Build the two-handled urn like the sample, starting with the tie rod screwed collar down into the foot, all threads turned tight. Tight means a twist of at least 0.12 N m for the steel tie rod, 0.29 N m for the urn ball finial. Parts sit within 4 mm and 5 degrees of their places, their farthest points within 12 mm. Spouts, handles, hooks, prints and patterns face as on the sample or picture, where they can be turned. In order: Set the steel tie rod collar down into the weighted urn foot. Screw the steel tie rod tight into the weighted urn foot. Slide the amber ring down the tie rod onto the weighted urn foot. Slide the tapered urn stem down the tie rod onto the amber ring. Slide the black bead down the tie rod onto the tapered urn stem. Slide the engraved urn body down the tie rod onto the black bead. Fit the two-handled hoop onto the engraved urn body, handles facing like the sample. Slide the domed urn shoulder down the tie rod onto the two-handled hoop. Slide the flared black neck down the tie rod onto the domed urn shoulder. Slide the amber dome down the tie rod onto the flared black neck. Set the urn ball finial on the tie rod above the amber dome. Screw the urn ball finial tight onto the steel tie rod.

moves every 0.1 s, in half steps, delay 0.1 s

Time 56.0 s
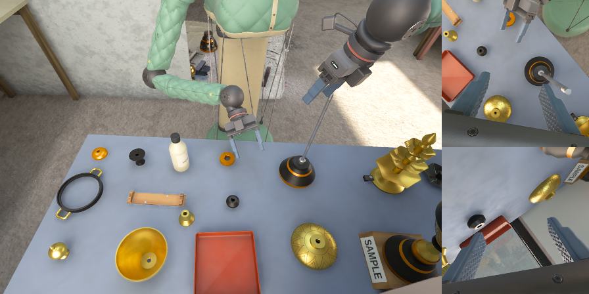C551 R525670379526550417593464508081e418676503 L555597363470594517581516557065e678541423

R478496522493486561500 L448584463513482515500e455572465
R480500523495484561500 L449586466513482513500e454576469
R480498523499482559500e472474446 L449586468513484513500e450574470
R482500523501480561500e476480441 L450590470513484513500
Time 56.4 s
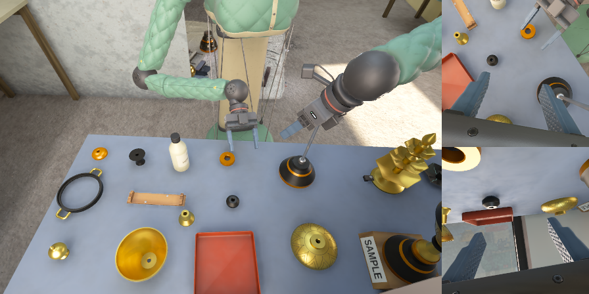C551 R520670384511553416597512520081e409669494 L543616354457588522570516570065e669555416

R484500520503478560500e478476440 L453590471512486511500
R483498518504478558500e479468444 L456588475514486510500
R485500520506476557500 L456592477515486512500
R485500520507472559500 L455594479515486512500
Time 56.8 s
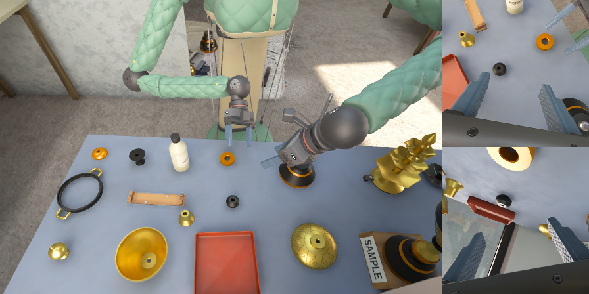C551 R516671388499556417578552535081e403664483 L532636347448581526560514579065e659571412

R487500517508472556500 L456592483515486512500
R487500517511470558500 L457596485517486513500
R490502516512470555500 L459594490519486513500
R490502514511468553500e486464446 L463586496519486513500
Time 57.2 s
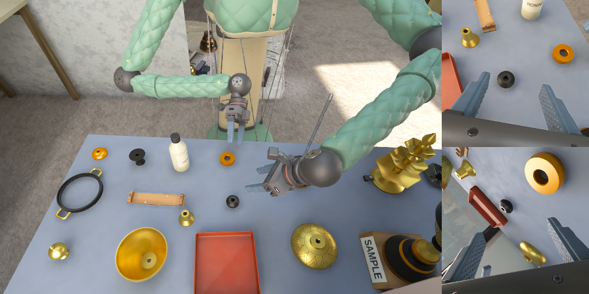C551 R512671392491559420539576552081e398657472 L522658343438572530551508586065e647590410

R490500514512466555500e486462444 L471570501516488511500
R491500511511466553500e489464449 L480546504511492509500
R491502511513464553500 L491518505506496504500
R493502511513464553500 L499502504
